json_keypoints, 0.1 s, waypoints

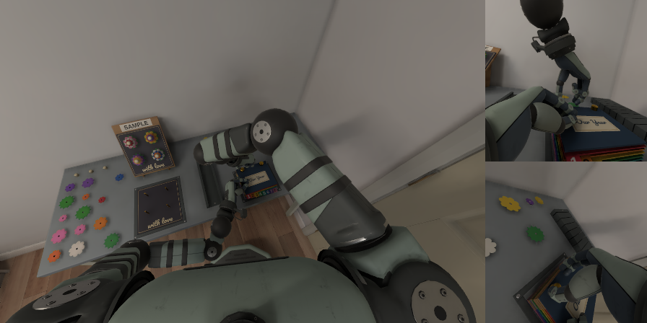R 493 -53 68, 2 0 -100, 39 -92 1, 31, tips 14 15 105, 20 59 105, 5 59 105, -8 34 56. L 419 -51 64, 50 -78 -37, -86 -41 -29, 0, tips 13 -34 104, 20 -41 105, 5 -39 103, -9 -35 50. Base. Head -6 57. Camera 125 -7 685, 53 -5 -84, -10 -99 0
{"right": {"points": [490.7, -53.0, 188.3, 483.1, -29.1, 68.2, 503.0, -76.3, 68.5], "thumb": [13.8, 15.5, 104.9], "index": [19.7, 59.4, 105.4], "middle": [5.0, 59.3, 105.4], "ring": [-8.1, 33.9, 55.6]}, "left": {"points": [358.8, 43.4, 107.8, 410.3, -54.8, 60.8, 427.5, -46.5, 66.7], "thumb": [13.1, -34.2, 103.7], "index": [19.9, -41.4, 105.1], "middle": [4.5, -39.2, 102.7], "ring": [-8.7, -34.5, 50.4]}, "base": [0.0, 0.0, 0.000], "head": [-0.101, 1.002]}

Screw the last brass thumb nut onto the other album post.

{"right": {"points": [483.6, -47.7, 184.6, 468.6, -14.4, 64.7, 498.3, -80.1, 64.5], "thumb": [-9.2, -5.5, 98.9], "index": [19.8, 58.8, 105.5], "middle": [5.3, 59.5, 105.5], "ring": [-8.2, 33.7, 54.9]}, "left": {"points": [357.4, 43.8, 100.7, 408.5, -54.2, 52.8, 426.1, -45.9, 59.0], "thumb": [13.9, -37.3, 102.5], "index": [19.9, -40.2, 105.0], "middle": [4.3, -40.2, 104.6], "ring": [-8.8, -34.7, 49.9]}, "base": [-0.3, -0.2, 0.000], "head": [-0.106, 0.998]}
